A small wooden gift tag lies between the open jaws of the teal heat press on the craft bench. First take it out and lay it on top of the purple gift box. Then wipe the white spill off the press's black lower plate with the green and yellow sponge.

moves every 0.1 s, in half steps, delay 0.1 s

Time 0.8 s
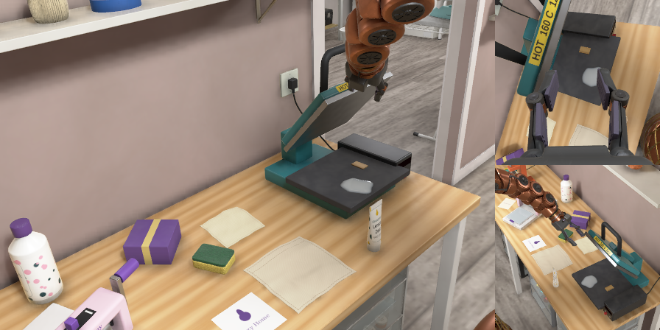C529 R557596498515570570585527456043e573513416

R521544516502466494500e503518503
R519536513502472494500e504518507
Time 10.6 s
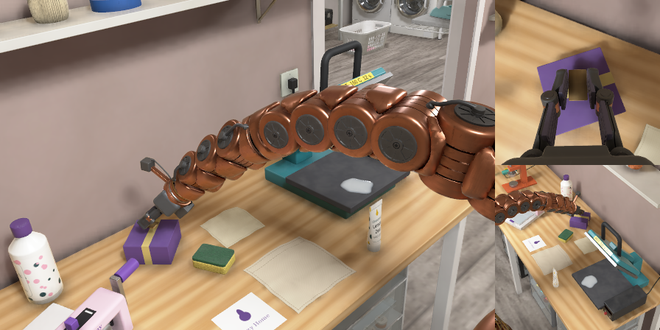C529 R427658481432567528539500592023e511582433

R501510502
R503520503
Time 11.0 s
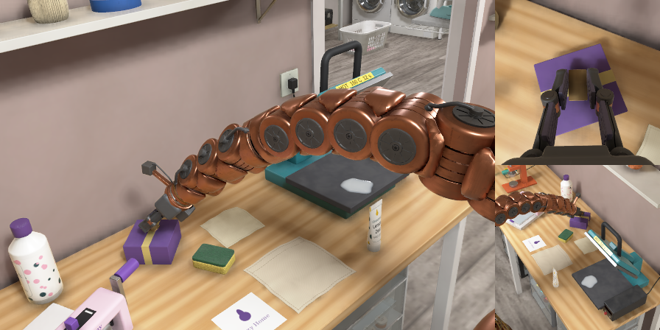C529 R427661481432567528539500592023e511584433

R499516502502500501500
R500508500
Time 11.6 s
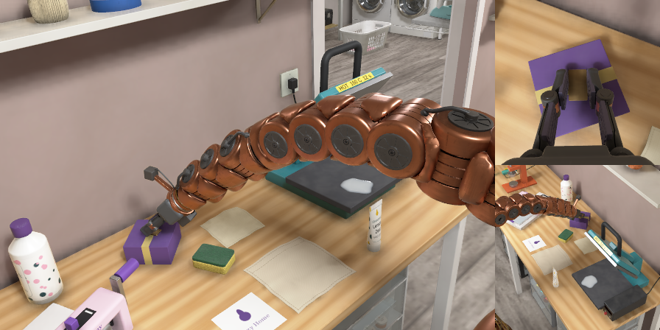C529 R427664481431567529539500592023e510587433

R500504500500500500521
hold
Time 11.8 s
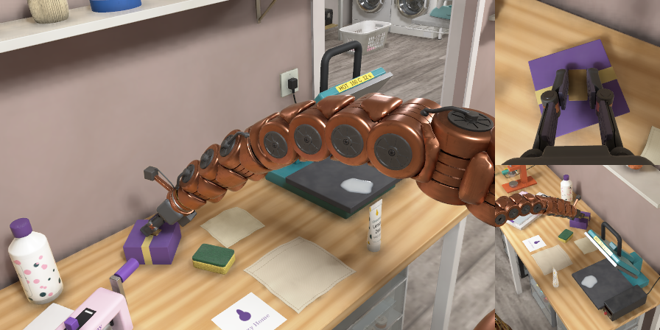C529 R427664481431567529539500592023e510587433

hold
hold
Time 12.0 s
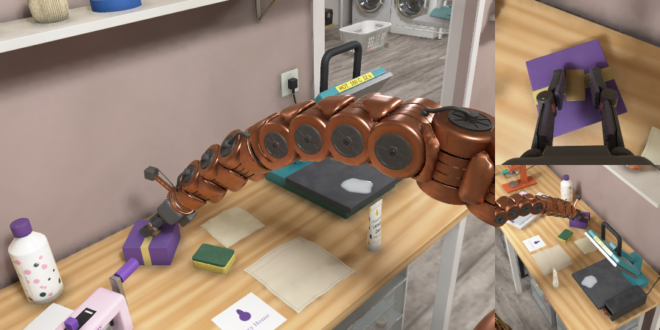C529 R427664481431567529539500592034e510588433

hold
hold
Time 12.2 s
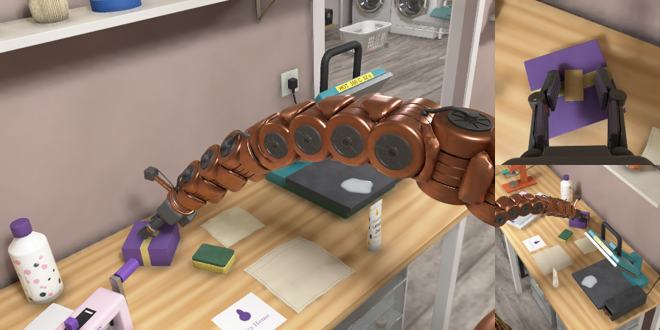C529 R427664481431567529539500592044e510588433

hold
hold
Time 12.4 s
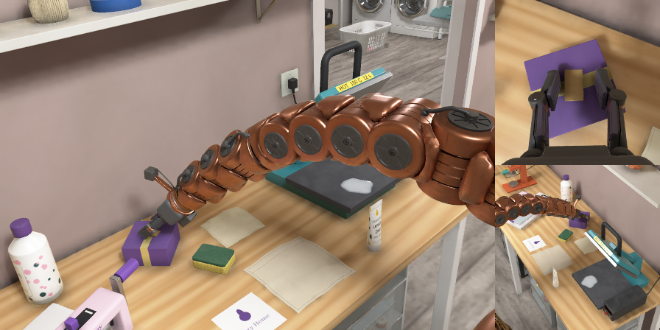C529 R427664481431567529539500592044e510588433

R501488498500500500528
R502474499
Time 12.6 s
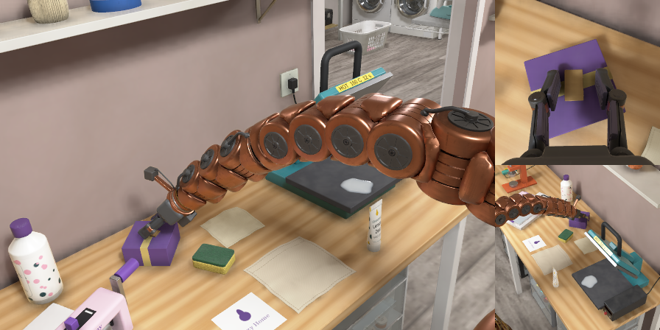C529 R427664481431567529539500592044e510588433

R509458496499500498500
R521456491
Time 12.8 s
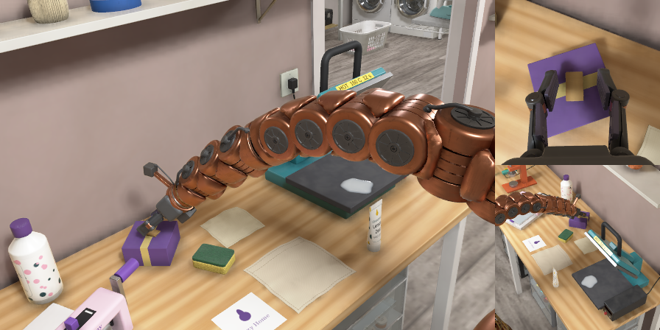C529 R428660481431567529539500592052e511585433

R539468483498500493500
R560484476496502491500
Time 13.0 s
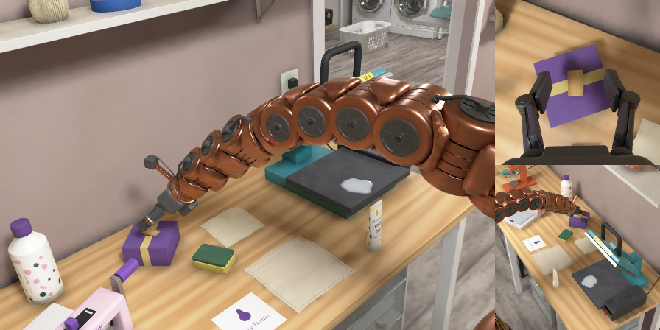C529 R431656480432568528539500592068e512579432

R584500464493502486500
R600512456491502481500
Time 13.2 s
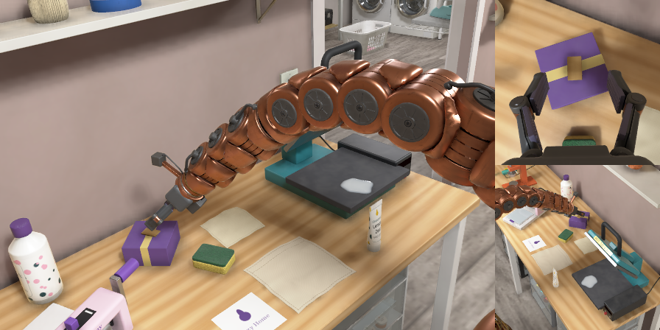C529 R437654477435570528540500592072e515573431

R603518453491500479500
R599524456492500481500
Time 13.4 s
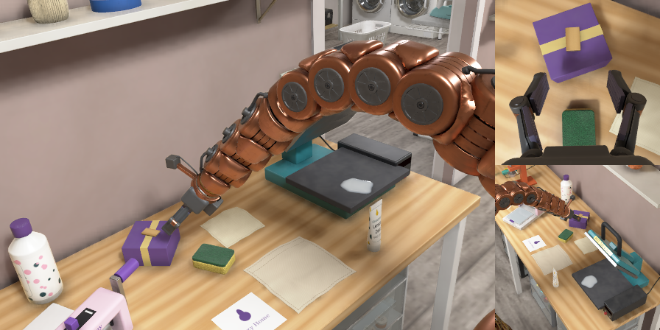C529 R448655472440575526540500592072e519566430

R579530467493500486500
R553532479
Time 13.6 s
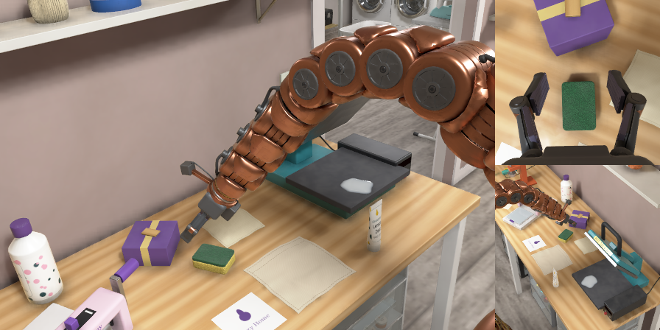C529 R458658468444579525540500592072e524562429

R533534486497500495500
R517532492
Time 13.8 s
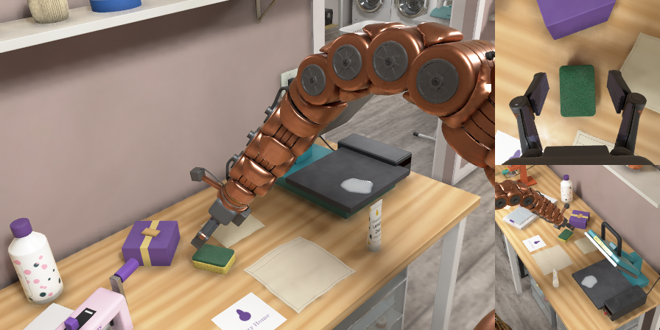C529 R463661466445580524540500592072e527562430

R507520498
hold
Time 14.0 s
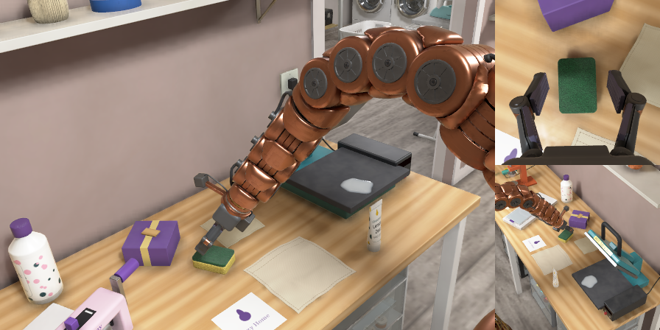C529 R464665466446581523540501592072e528565431

hold
hold
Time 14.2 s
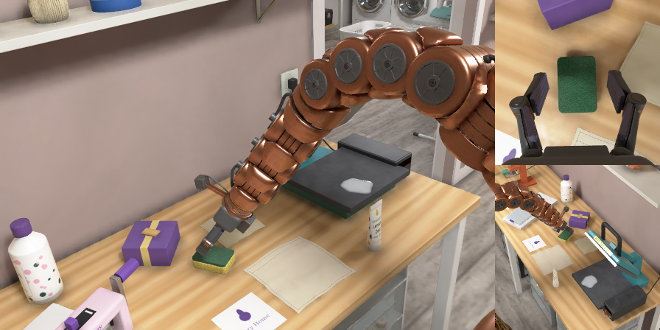C529 R464665466446581523540500592072e529565431

R498512499
R498524499
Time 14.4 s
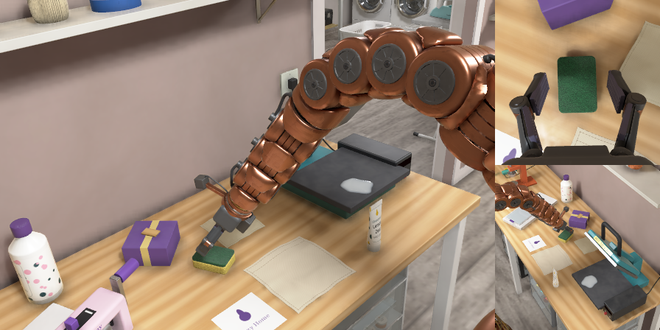C529 R464665466446581523540500592072e528565431

R500534500
R502538501
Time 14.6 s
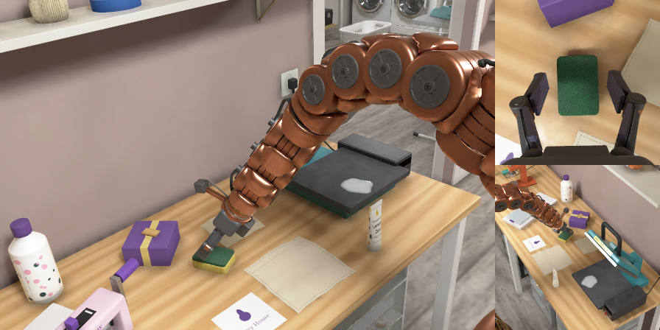C529 R464668465446581523540500592072e528568431

R502538499
R502530499
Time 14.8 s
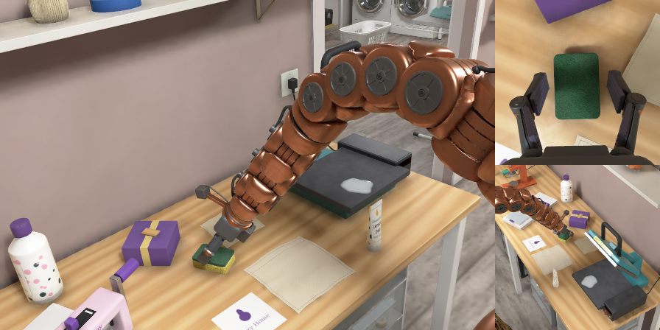C529 R464672466446581523540500592072e528571432

hold
R500504500
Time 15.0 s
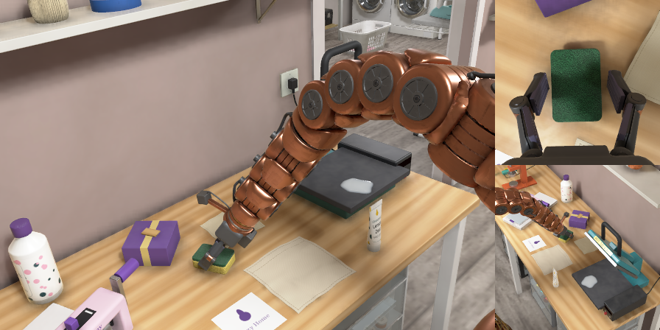C529 R464675465446581523540500592072e528575432

hold
R500500500500500500470
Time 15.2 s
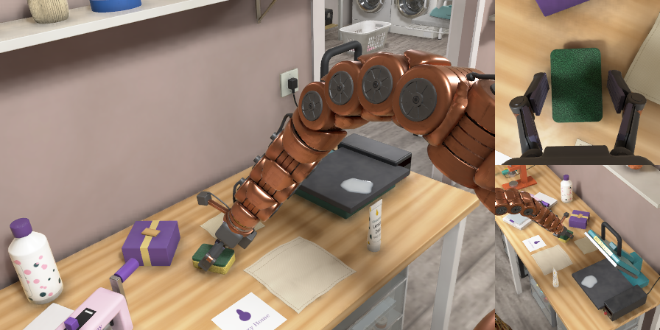C529 R464675465446581523540500592072e528575431

hold
hold
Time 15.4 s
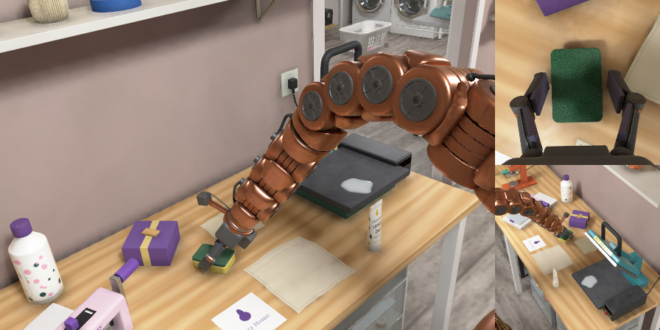C529 R464675465446581523540500592069e528575431

hold
hold
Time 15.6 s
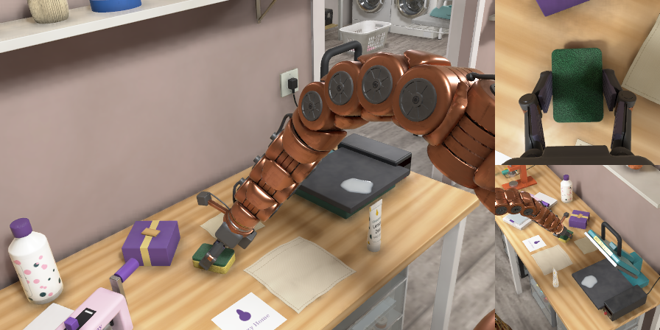C529 R464675465446581523540500592055e528575431

hold
hold
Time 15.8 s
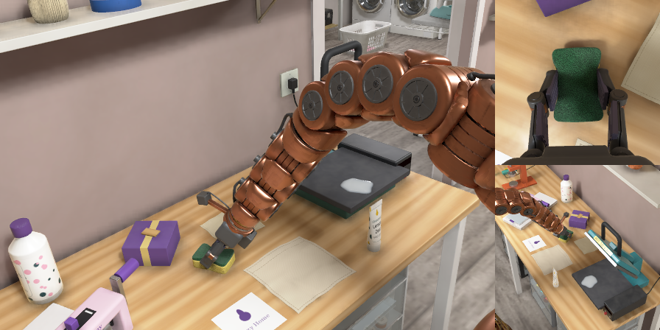C529 R464675465446581523540500592043e528575431

hold
hold
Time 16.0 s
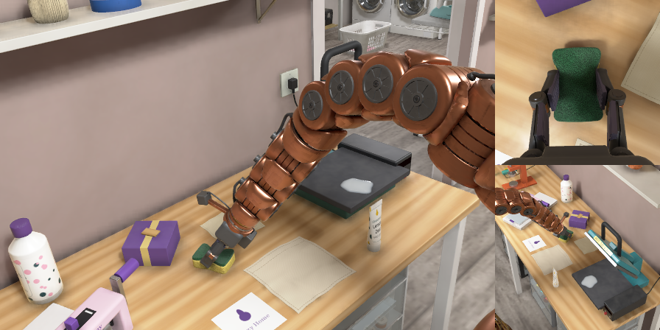C529 R464675465446581523540500592043e528575431

hold
R500492500
